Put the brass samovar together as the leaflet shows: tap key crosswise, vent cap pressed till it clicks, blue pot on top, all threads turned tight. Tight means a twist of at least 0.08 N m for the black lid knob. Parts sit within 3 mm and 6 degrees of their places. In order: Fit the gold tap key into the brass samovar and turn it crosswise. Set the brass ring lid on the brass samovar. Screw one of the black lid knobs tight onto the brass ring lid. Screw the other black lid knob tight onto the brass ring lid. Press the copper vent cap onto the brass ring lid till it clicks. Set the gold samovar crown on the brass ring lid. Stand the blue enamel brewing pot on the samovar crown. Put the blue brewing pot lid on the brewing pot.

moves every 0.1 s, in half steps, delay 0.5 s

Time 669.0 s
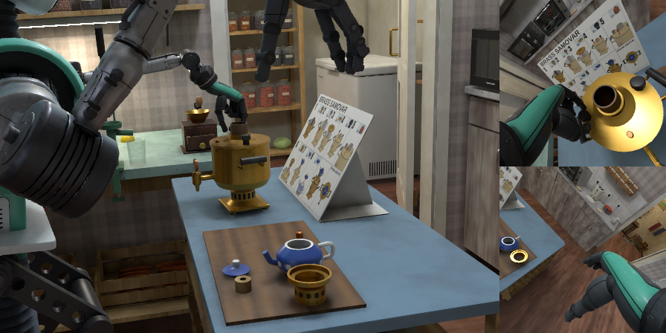C515 R519520436500600500591500541096t515488623i521606624m504606625r487607622l472604602e452536395 L487584662500600500405500470014t515473624i516432625m507456569r490459562l478460556e382542633

Lt497490497i505511497
Lt496489498i505512497
Lt496488498i504512497
Lt497487498i503512497
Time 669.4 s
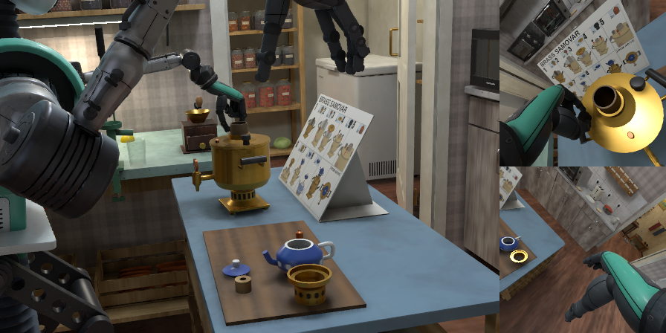C515 R519520436500600500591500541096t515488623i521606624m504606625r487607622l472604602e452536395 L487583662500600500405500470008t514468624i515435626m507456569r490459562l478460556e382542633

Lt499487498i502512497
Lt501487498i501512497
Lt497498500i503501500
Lt496501500i504498500
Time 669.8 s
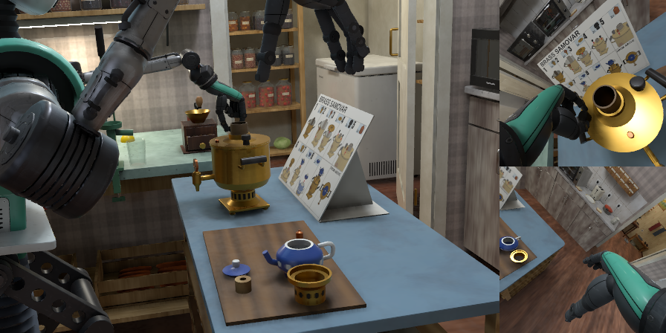C515 R519520436500600500591500541096t515488623i521606624m504606625r487607622l472604602e452536395 L487583662500600500405500470006t508467624i522437626m507456569r490459562l478460556e382542633

Lt495502500i504496500
Lt499504500i501495500
Lt505507500i494493500
Lt512508500i488493500
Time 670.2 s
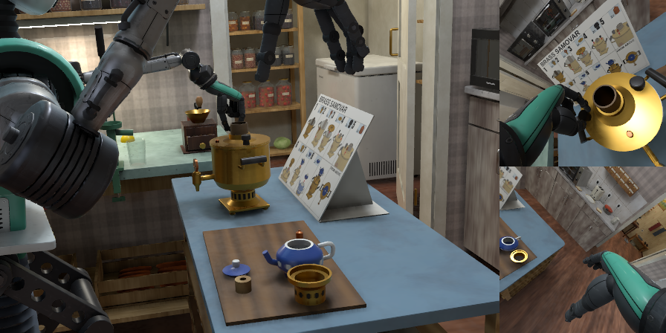C515 R519520436500600500591500541096t515488623i521606624m504606625r487607622l472604602e452536395 L487583662500600500405500470001t502464624i528441625m507456569r490459562l478460556e382542633

Lt514506500i487495500
Lt510501499i491500500
Lt505494498i496506499
Lt502489498i500512498
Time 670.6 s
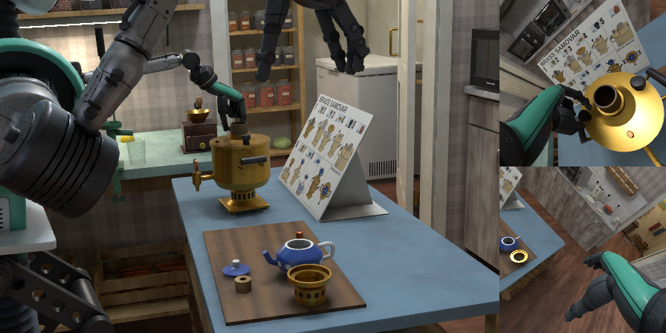C515 R519520436500600500591500541096t515488623i521606624m504606625r487607622l472604602e452536395 L487584662500600500405500470007t501468624i529436625m507456569r490459562l478460556e382542633

Lt501488498i501513498
Lt498490499i502511498
Li503511497
Lt497490498i504511497
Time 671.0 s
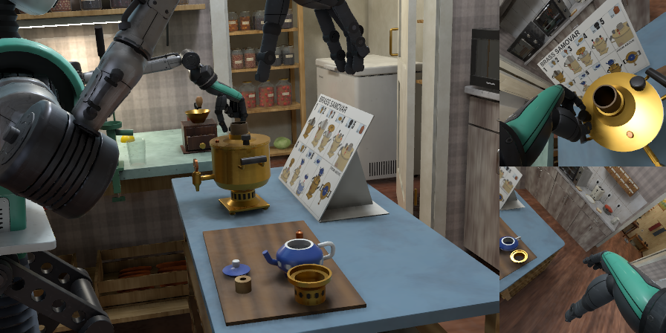C515 R519520436500600500591500541096t515488623i521606624m504606625r487607622l472604602e452536395 L487584662500600500405500470012t515471623i515433625m507456569r490459562l478460556e382542633

Lt496489497i504512497
Li504512497
Lt497488498i503512497
Lt498487498i502512497
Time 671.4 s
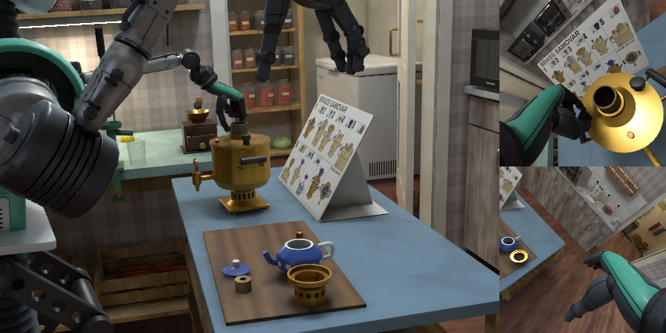C515 R519520436500600500591500541096t515488623i521606624m504606625r487607622l472604602e452536395 L487583662500600500405500470008t514468624i516435626m507456569r490459562l478460556e382542633

Lt499487498i501512497
Lt501487498
Lt496500500i504499500
Lt495502500i505496500
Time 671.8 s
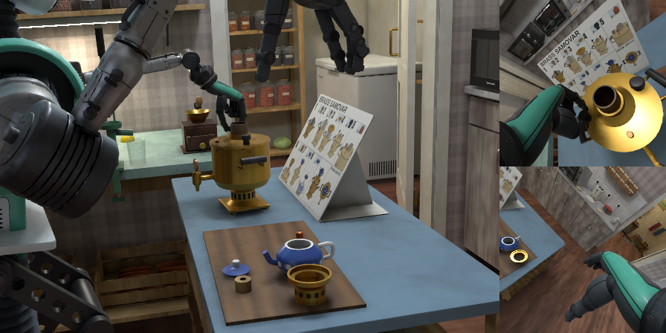C515 R519520436500600500591500541096t515488623i521606624m504606625r487607622l472604602e452536395 L487583662500600500405500470005t508467624i523438626m507456569r490459562l478460556e382542633

Lt497504500i503495500
Lt502506500i497493500
Lt510508500i490493500
Lt514507500i487494500
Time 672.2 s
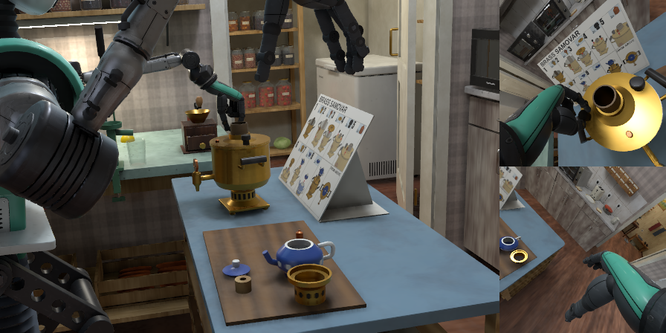C515 R519520436500600500591500541096t515488623i521606624m504606625r487607622l472604602e452536395 L487583662500600500405500470000t502463624i527442625m507456569r490459562l478460556e382542633

Lt512503500i489498500
Lt507497499i495504499
Lt503490498i499510498
Lt502487498i501513498
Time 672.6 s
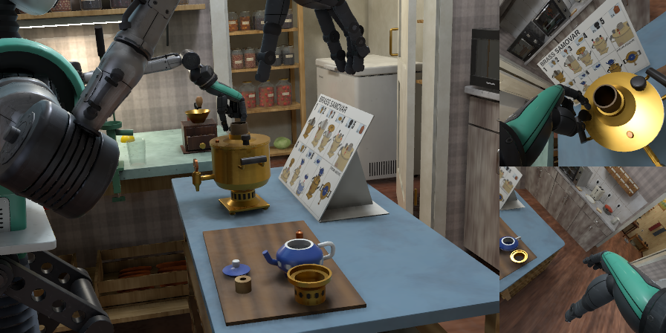C515 R519520436500600500591500541096t515488623i521606624m504606625r487607622l472604602e452536395 L487584662500600500405500470010t503470624i526434625m507456569r490459562l478460556e382542633

Lt498490498i501512498
Li502511498
Lt497491497i503511497
Lt497490497i504512497
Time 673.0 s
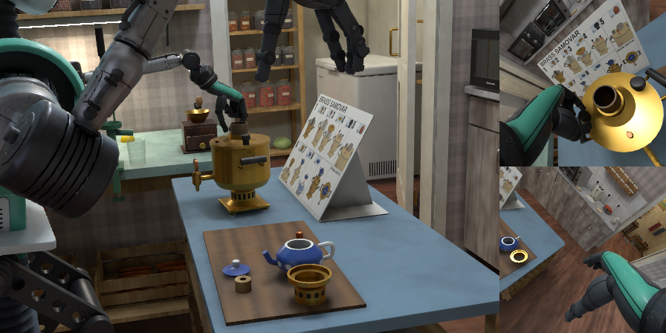C515 R519520436500600500591500541096t515488623i521606624m504606625r487607622l472604602e452536395 L487584662500600500405500470009t515469624i516435625m507456569r490459562l478460556e382542633

Lt496489498i504512497
Lt496488498i504512497
Lt497487498i503512497
Lt499486498i502512497
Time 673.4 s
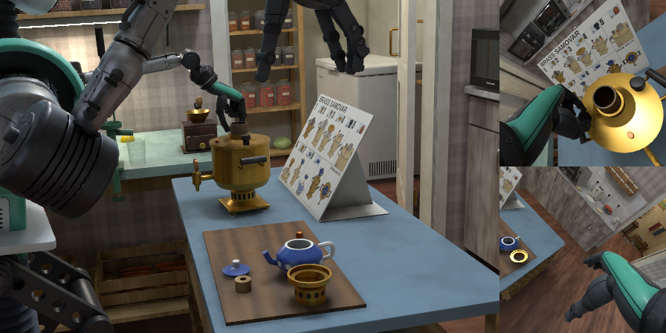C515 R519520436500600500591500541096t515488623i521606624m504606625r487607622l472604602e452536395 L487583662500600500405500470008t514468624i517435626m507456569r490459562l478460556e382542633

Lt501487498i500512497
Lt497499500i503501500
Lt495502500i504497500
Lt496503500i504496500
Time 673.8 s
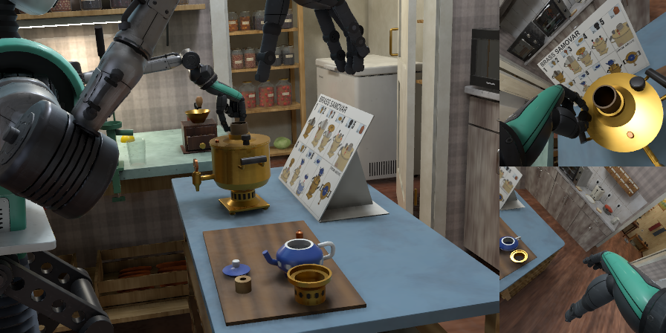C515 R519520436500600500591500541096t515488623i521606624m504606625r487607622l472604602e452536395 L487583662500600500405500470004t506466624i524439626m507456569r490459562l478460556e382542633

Lt500505500i500495500
Lt507507500i493493500
Lt513508500i487493500
Lt514506500i487495500
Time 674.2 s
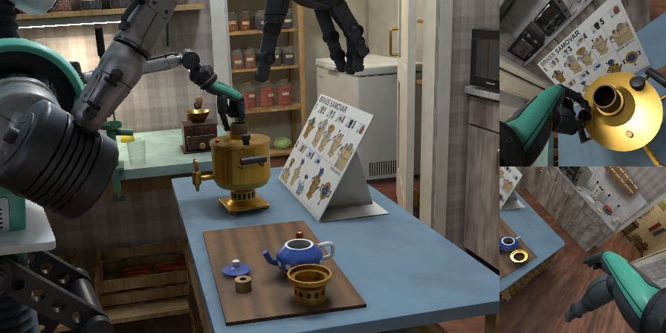C515 R519520436500600500591500541096t515488623i521606624m504606625r487607622l472604602e452536395 L487583662500600500405500470001t501465624i529441625m507456569r490459562l478460556e382542633

Lt509500499i492501499
Lt504492499i497508499
Lt502487498i501513498
Lt499489498i502513498
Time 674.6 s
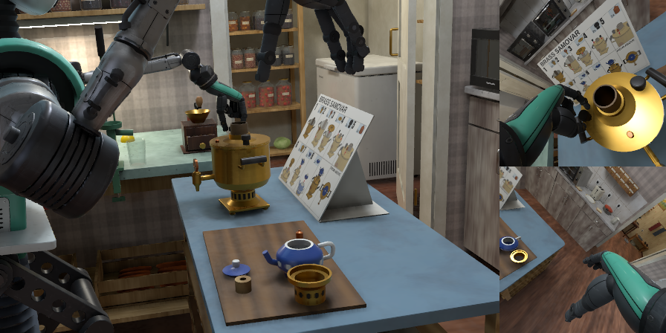C515 R519520436500600500591500541096t515488623i521606624m504606625r487607622l472604602e452536395 L487584662500600500405500470012t506471624i523433626m507456569r490459562l478460556e382542633

Lt498491498
Lt497491497i502511497
Lt497490497i504511497
Lt496489498i504512497
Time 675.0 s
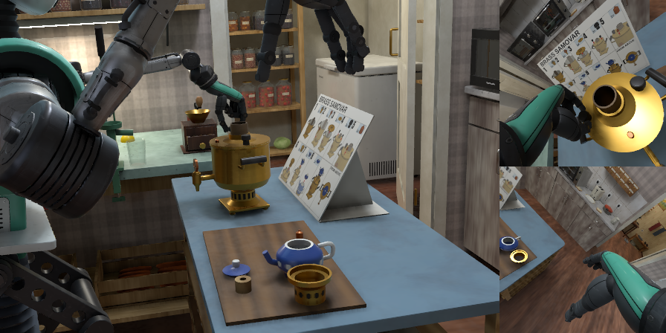C515 R519520436500600500591500541096t515488623i521606624m504606625r487607622l472604602e452536395 L487584662500600500405500470009t515469624i515435625m507456569r490459562l478460556e382542633

Lt497488498i505512497
Lt497487498i503512497
Lt498486498i502512497
Li501512497
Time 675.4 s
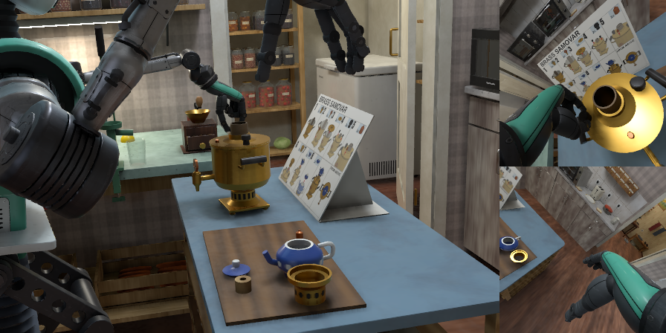C515 R519520436500600500591500541096t515488623i521606624m504606625r487607622l472604602e452536395 L487583662500600500405500470008t512468624i517436626m507456569r490459562l478460556e382542633

Lt497498500i503502500
Lt496501500i504499500
Lt495502500i504497500
Lt498503500i502496500
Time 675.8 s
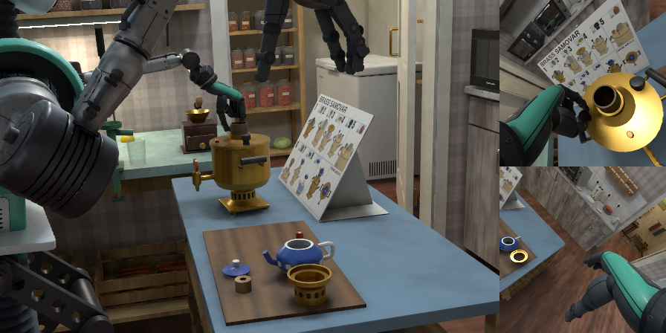C515 R519520436500600500591500541096t515488623i521606624m504606625r487607622l472604602e452536395 L487583662500600500405500470003t505465624i524439626m507456569r490459562l478460556e382542633

Lt505506500i496493500
Lt512508500i490492500
Lt514507500i486494500
Lt511502499i490499500
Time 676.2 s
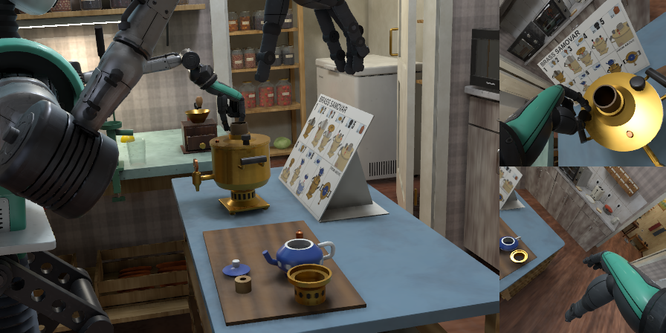C515 R519520436500600500591500541096t515488623i521606624m504606625r487607622l472604602e452536395 L487584662500600500405500470002t500465624i529440625m507456569r490459562l478460556e382542633

Lt506495499i495505499
Lt502489498i499511498
Lt501488498i501513498
Lt498491498i502512498
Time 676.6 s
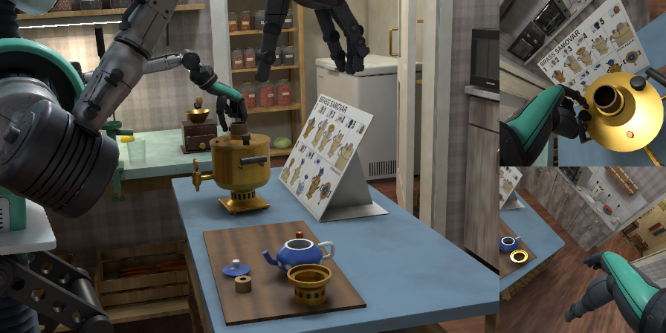C515 R519520436500600500591500541096t515488623i521606624m504606625r487607622l472604602e452536395 L487584662500600500405500470014t510472625i520431626m507456569r490459562l478460556e382542633

hold
Lt497490498i504511497
Lt496489498i504512497
Lt496488498i505512497
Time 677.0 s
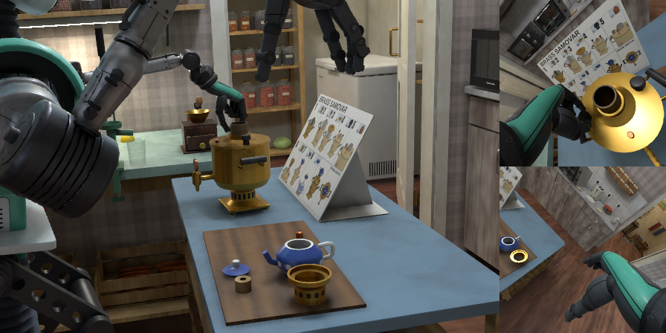C515 R519520436500600500591500541096t515488623i521606624m504606625r487607622l472604602e452536395 L487583662500600500405500470008t515468624i515435626m507456569r490459562l478460556e382542633

Lt497487497i504512496
Lt498487497i503512496
Lt498487498i501512497
hold
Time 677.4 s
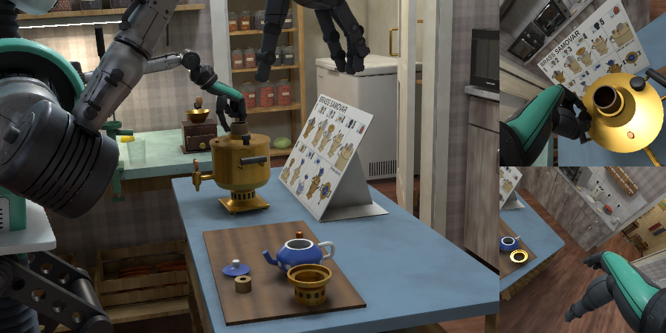C515 R519520436500600500591500541096t515488623i521606624m504606625r487607622l472604602e452536395 L487583662500600500405500470007t511468624i520436626m507456569r490459562l478460556e382542633

Lt493501500i503499501
Lt491504500i505495501
Lt493506500i505493501
Lt500507500i499492501
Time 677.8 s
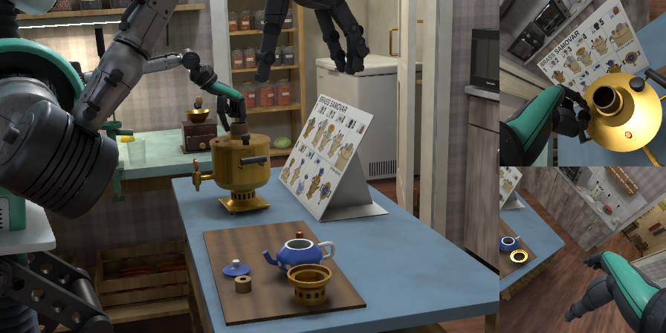C515 R519520436500600500591500541096t515488623i521606624m504606625r487607622l472604602e452536395 L487583661500600500405500470000t508463624i526442625m507456569r490459562l478460556e382542633

Lt509508500i492492500
Lt514507500i487493500
Lt513504499i488498499
Lt507498499i492504499
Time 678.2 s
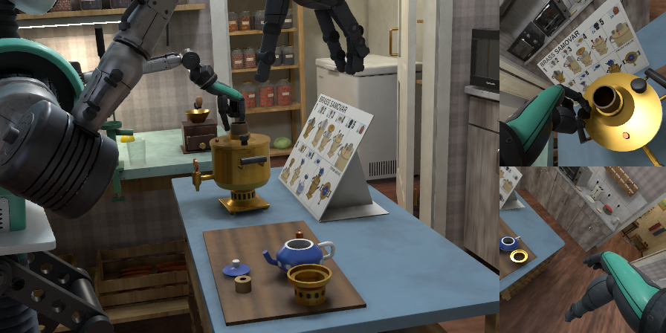C515 R519520436500600500591500541096t515488623i521606624m504606625r487607622l472604602e452536395 L487584662500600500405500470003t499465625i530439625m507456569r490459562l478460556e382542633

Lt503492498i497510498
Lt501488498i500514498
Lt499490498i502513498
Lt498491498
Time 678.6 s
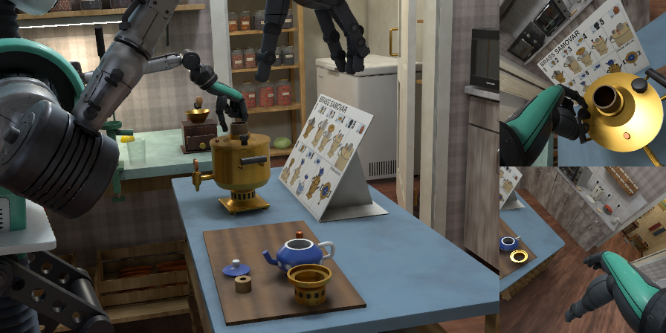C515 R519520436500600500591500541096t515488623i521606624m504606625r487607622l472604602e452536395 L487583662500600500405500470015t512473624i518430626m507456569r490459562l478460556e382542633

Lt497491498i503512497
Lt497490498i504512497
Lt496489498i505512497
Lt495488498i505513497
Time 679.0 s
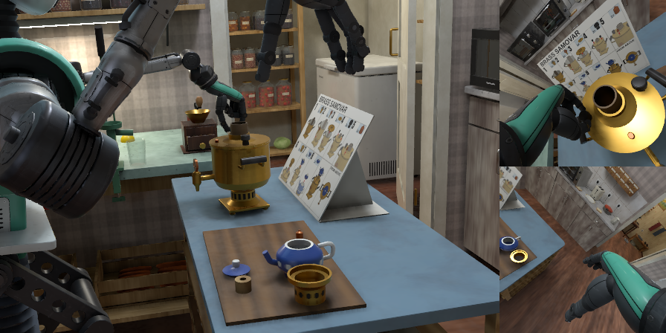C515 R519520436500600500591500541096t515488623i521606624m504606625r487607622l472604602e452536395 L487583662500600500405500470008t515468624i515434626m507456569r490459562l478460556e382542633

Lt495487498i504513497
Lt496488498i502513497
Lt497488498i500511497
Lt499493498i500506498
Lt496498499i502500499
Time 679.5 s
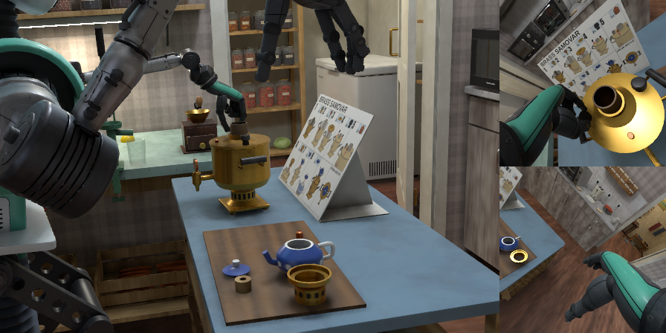C515 R519520436500600500591500541096t515488623i521606624m504606625r487607622l472604602e452536395 L487583662500600500405500470005t511466624i522437626m507456569r490459562l478460556e382542633

Lt492505500i505494501
Lt491506500i505493501
Lt497508500i501491501
Lt506508500i494492501
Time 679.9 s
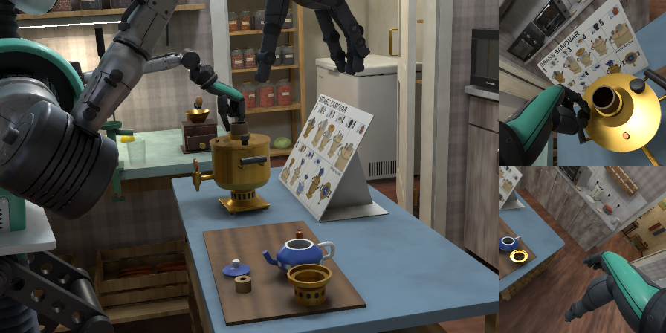C515 R519520436500600500591500541096t515488623i521606624m504606625r487607622l472604602e452536395 L487583661500600500405500470000t508460624i525445625m507456569r490459562l478460556e382542633

Lt512508500i487493501
Lt513506500i487496500
Lt499499500i500502499m500500501
Lt503502500i499502499m499501504r500500502l500500501
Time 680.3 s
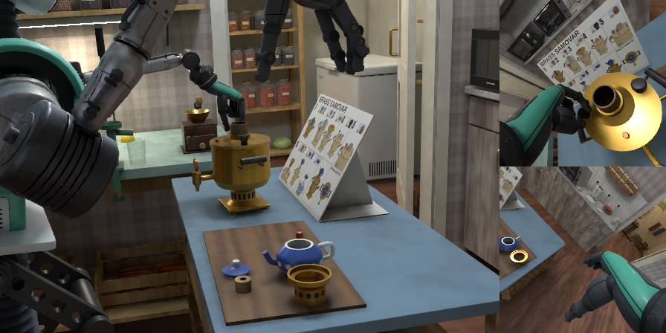C515 R519520436500600500591500541096t515488623i521606624m504606625r487607622l472604602e452536395 L487584662500600500405500470003t500465624i530439625m507456569r490459562l478460556e382542633

Lt503502500i497501500m499501505l500500502
Li494500500
Lt502498500i496499500r500500503l501501502
L498496499t501499500i499503499
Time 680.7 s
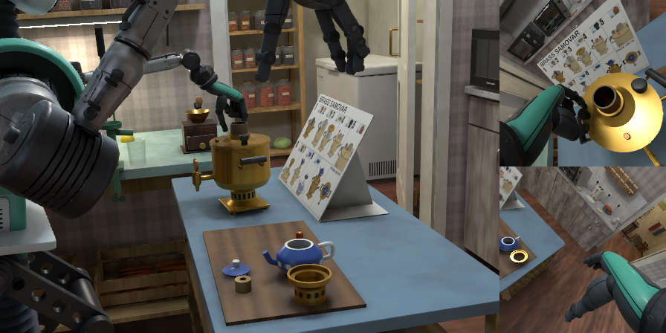C515 R519520436500600500591500541096t515488623i521606624m504606625r487607622l472604602e452536395 L487583662500600500405500470016t512474624i517430626m507456569r490459562l478460556e382542633

L500490500i499504499l500501501
L500486500i499505499
L500488500
L498488499i500504500
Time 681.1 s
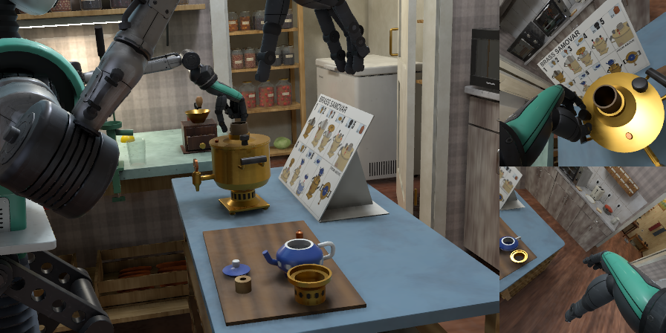C515 R519520436500600500591500541096t515488623i521606624m504606625r487607622l472604602e452536395 L487584662500600500405500470017t514475624i516430626m506457574r490459564l478460558e382542633

L498488499
L498488499
L500488500i500499500
L500488500
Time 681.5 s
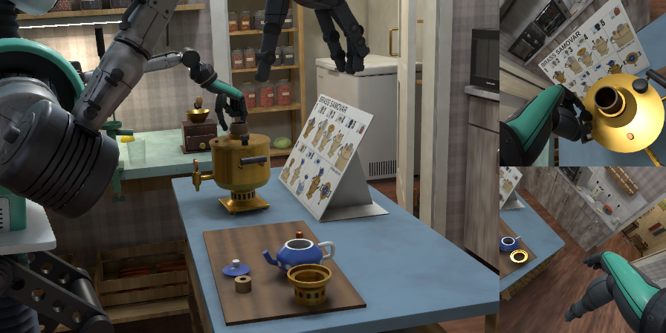C515 R519520436500600500591500541096t515488623i521606624m504606625r487607622l472604602e452536395 L487582662500600500405500470014t515474624i515432625m506457574r490460566l478461559e382542633

L500488500i500498500
L500488500
L500490500
hold
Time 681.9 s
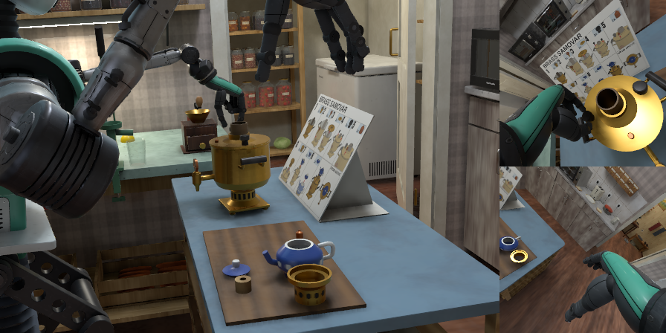C515 R519520436500600500591500541096t515488623i521606624m504606625r487607622l472604602e452536395 L487579662500600500405500470013t515474624i515435625m506457574r490460566l478461559e382541633

hold
hold
hold
hold
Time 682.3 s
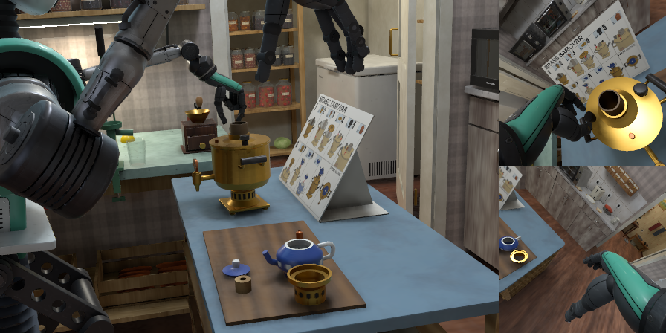C515 R519520436500600500591500541096t515488623i521606624m504606625r487607622l472604602e452536395 L487577662500600500405500470014t515474624i515433625m506457574r490460566l478461559e383541633

hold
Li500499500
Lt500506501i500492501m500499503
Lt500516502i502484502m499495524
Lt500528501i505474502m498471545
Lt500530498i507476499m499448544
Lt500521497i506482498m501450525
Lt500512497i504489497m502470506
Li502491497m502484499
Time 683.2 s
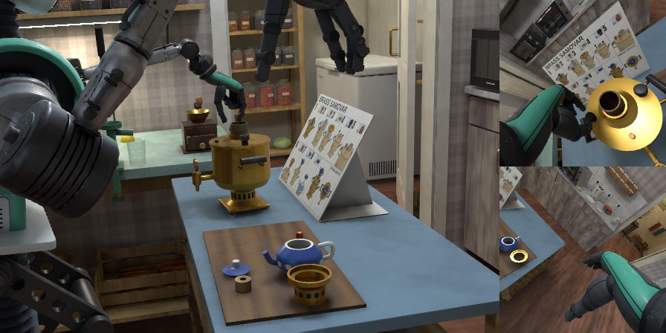C515 R519520436500600500591500541096t515488623i521606624m504606625r487607622l472604602e452536395 L487577662500600500405500470024t515480626i516425627m506456582r490460566l478461559e383541633

Lm501491499
hold
Lt500497501i500507501m500506500
L502498501500492500500t500491501i500513501m500513500
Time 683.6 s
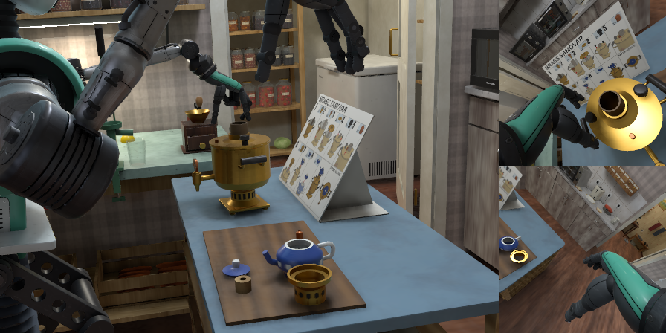C515 R519520436500600500591500541096t515488623i521606624m504606625r487607622l472604602e452536395 L487577662500600500405500470090t515509624i522401626m505406626r490460566l478461559e383541633

L502498501500484500500t500489501i500515501m500513500
L504498502500478500500t500488500i500513500m500512500
L503500504500474500500t500489500i500512500m500512500
L504502502500476500500t500488500i500512500m500512500
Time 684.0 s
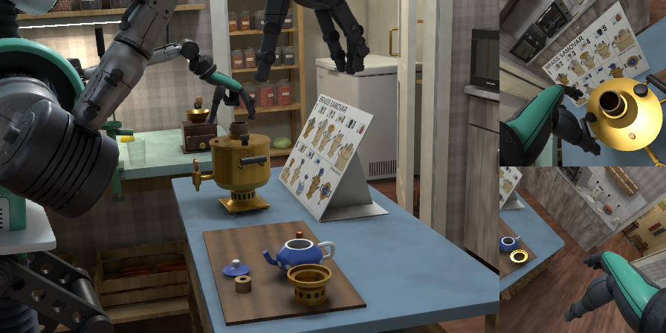C515 R519520436500600500591500541096t515488623i521606624m504606625r487607622l472604602e452536395 L487577662500600500405500470096t515512623i524396624m507396625r490460566l478461559e383541633

L502506501500482500500t500487500i500512500m500512500
L500518500500490500500t500489500i500512500m500512500
L500528500t500490500i500505500m500505500
L499530502t500491500i500504500m500505500
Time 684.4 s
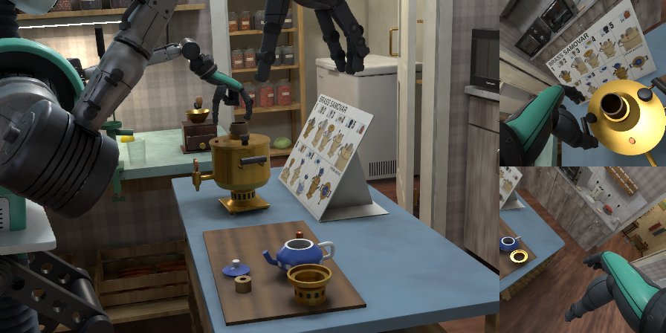C515 R519520436500600500591500541096t515488623i521606624m504606625r487607622l472604602e452536395 L487576662500600500409500458071t515499624i524413625m506411625r490460566l478461559e383540633

L500526500t500498500i500502500m500502500r500500499
Li500501500m500501500r499500500
Lt500498500m500501500
L500498500t501492499i500503499m500503499r500500499l501500499
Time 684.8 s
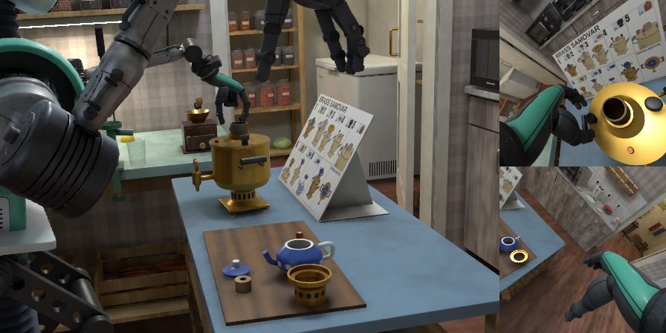C515 R519520436500600500591500541096t515488623i521606624m504606625r487607622l472604602e452536395 L488579663500600499414499448042t515484624i524428625m506427625r490460566l478461559e383541633

Lt500499500i500501500m500501500r501500500l501500500
Lt500496500i500504500m500504500
Lt500497501m500504501r500500501
Lt500496500i500504500m500504500
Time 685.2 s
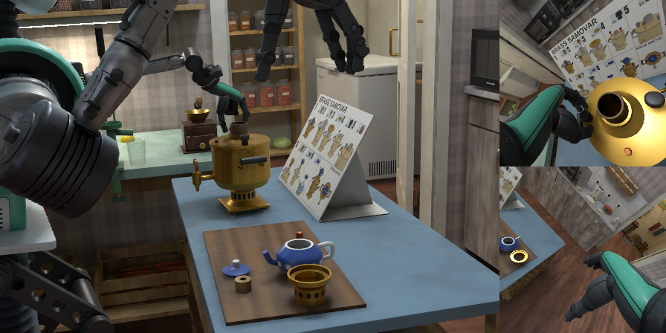C515 R519520436500600500591500541096t515488623i521606624m504606625r487607622l472604602e452536395 L488584663500600499414500448036t515480624i524430625m506429625r490460566l478461559e383543633

Lt500495500i500504500m500505500
Lt500495500i500504500m500505500
Lt500495500i500505500m500505500
Lt500498499i500501500m500501499
